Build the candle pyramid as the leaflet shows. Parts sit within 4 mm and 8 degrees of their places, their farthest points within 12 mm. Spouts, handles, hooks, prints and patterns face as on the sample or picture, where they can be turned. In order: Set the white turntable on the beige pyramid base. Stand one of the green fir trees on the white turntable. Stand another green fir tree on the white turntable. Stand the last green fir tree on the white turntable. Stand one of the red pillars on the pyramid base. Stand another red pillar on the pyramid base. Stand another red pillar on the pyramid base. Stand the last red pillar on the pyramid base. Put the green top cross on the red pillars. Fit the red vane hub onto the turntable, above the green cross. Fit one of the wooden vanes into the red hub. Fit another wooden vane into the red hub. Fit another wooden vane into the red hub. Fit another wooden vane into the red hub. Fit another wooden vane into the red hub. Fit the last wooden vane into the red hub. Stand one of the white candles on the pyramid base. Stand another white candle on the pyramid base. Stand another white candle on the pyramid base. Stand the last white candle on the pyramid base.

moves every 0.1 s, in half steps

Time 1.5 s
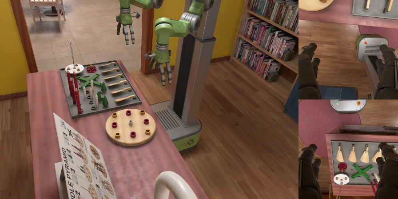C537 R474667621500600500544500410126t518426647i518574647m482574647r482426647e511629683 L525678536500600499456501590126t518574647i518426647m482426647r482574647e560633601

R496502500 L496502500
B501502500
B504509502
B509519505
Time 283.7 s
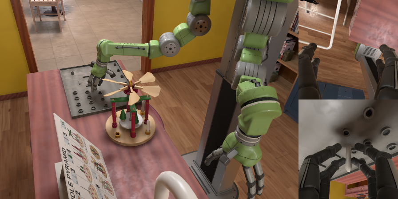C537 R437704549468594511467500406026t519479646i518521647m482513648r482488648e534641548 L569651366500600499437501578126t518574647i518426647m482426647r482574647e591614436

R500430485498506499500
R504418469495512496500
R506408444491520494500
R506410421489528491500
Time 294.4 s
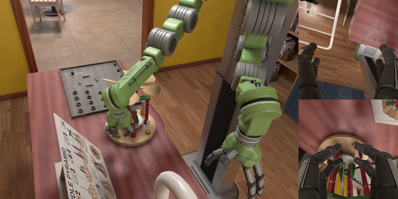C537 R485691446501594535400499506026t519479646i518521647m482521647r482479647e523610488 L569651366500600499437501578126t518574647i518426647m482426647r482574647e591614436

R576490457
R569492463
R556492469e524490477
R544494477e520500482 Le499502497
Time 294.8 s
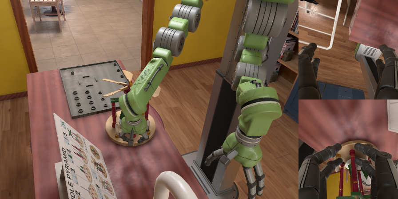C537 R499690437501594535400499506026t519479646i518521647m482521647r482479647e529607482 L569651365500600499437501578126t518574647i518426647m482426647r482574647e591614436

R532496485
R523496490
R513498499
hold
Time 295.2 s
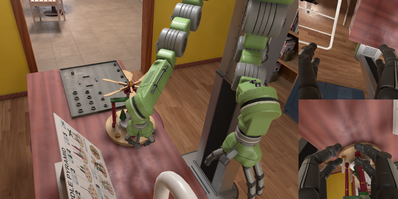C537 R503689434501594535400499507026t519479646i518521647m482521647r482479647e531606480 L569651365500600499437501578126t518574647i518426647m482426647r482574647e591614436

hold
hold
Rt500497500i500503500m500502499r500498499
Rt500492500i500509500m500508499r500492499
Rt500487500i500514500m500513500r500487500
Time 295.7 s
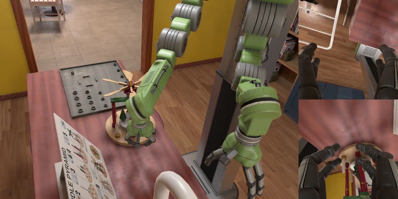C537 R504689434502594535400499507036t519474646i518526647m482526646r482475646e531606480 L569651365500600499437501578126t518574647i518426647m482426647r482574647e591614436

Rt500484500i500517500m500517500r500483500
Rt500483500i500517500m500518500r500482500
hold
Rm500507500
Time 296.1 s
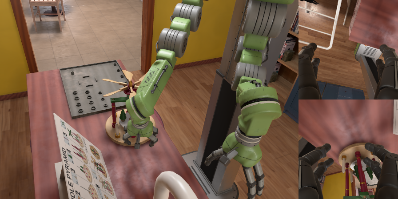C537 R504689434502594535400499507070t519456647i518543647m482543646r482457647e531606480 L569651365500600499437501578126t518574647i518426647m482426647r482574647e591614436

hold
hold
hold
hold
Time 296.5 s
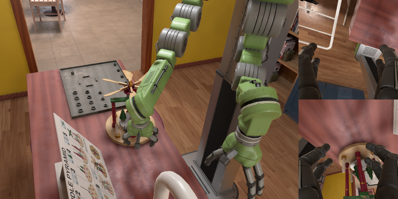C537 R504689434502594535400499507074t519455646i518545647m482545647r482455646e531606480 L569651365500600499437501578126t518574647i518426647m482426647r482574647e591614436

hold
hold
hold
hold
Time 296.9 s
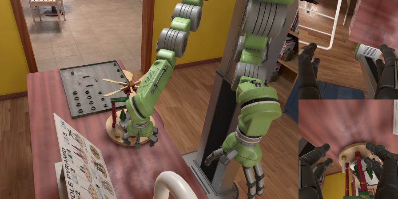C537 R504689434502594535400499507074t519455646i518545647m482545647r482455646e531606480 L569651365500600499437501578126t518574647i518426647m482426647r482574647e591614436

done
